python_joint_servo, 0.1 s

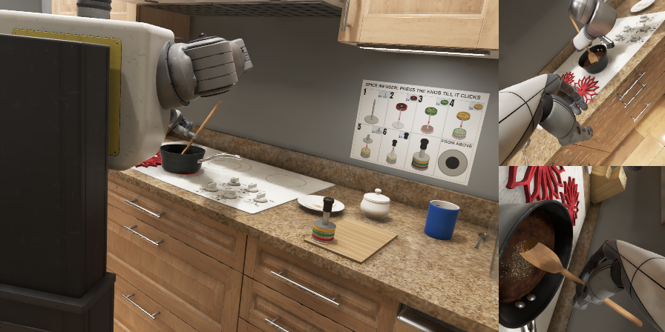R joints 96 18 -99 77 -145 83 -137, 741 -23 131, 43 -76 -50, 87 49 0, 0, tips 18 39 122, 19 61 124, 7 49 68, -11 47 60. L joints 43 98 -43 128 97 -45 -2, 532 366 207, 0 0 -100, -70 71 0, 32, tips 15 -27 134, 25 -75 135, 7 -75 135, -12 -75 132. Torso joints 813. Base. Camera -732 -457 424, 96 14 -25, 17 -98 10
right.servo_j([1.670, 0.313, -1.733, 1.337, -2.530, 1.454, -2.397])
right.gripper.move(0.000)
right.move_thumb(0.018, 0.039, 0.122)
right.move_index(0.019, 0.061, 0.124)
right.move_middle(0.007, 0.049, 0.068)
right.move_ring(-0.011, 0.047, 0.060)
left.servo_j([0.743, 1.705, -0.756, 2.236, 1.698, -0.782, -0.034])
left.gripper.move(0.032)
left.move_thumb(0.015, -0.027, 0.134)
left.move_index(0.025, -0.075, 0.135)
left.move_middle(0.007, -0.075, 0.135)
left.move_ring(-0.012, -0.075, 0.132)
torso.move(0.813)
base.move(0.000, 0.000, 0.000)

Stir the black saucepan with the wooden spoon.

right.servo_j([1.667, 0.335, -1.751, 1.419, -2.539, 1.489, -2.345])
right.move_thumb(0.015, 0.045, 0.120)
right.move_index(0.020, 0.055, 0.121)
right.move_middle(0.007, 0.048, 0.068)
left.servo_j([0.743, 1.704, -0.756, 2.238, 1.696, -0.783, -0.030])
left.move_thumb(0.014, -0.027, 0.134)
